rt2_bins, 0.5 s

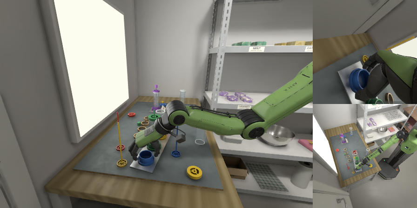R 650 -358 42, -4 -28 -96, 99 -13 0, 64, tips 15 7 125, 24 86 126, 6 86 125, -10 40 61. Base. Camera 729 102 412, -24 -92 -32, -97 25 0

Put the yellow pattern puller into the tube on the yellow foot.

0 128 128 146 128 128 126 86 128 128 128 128 128 128 128 128 128 128 128 130 128 128 128
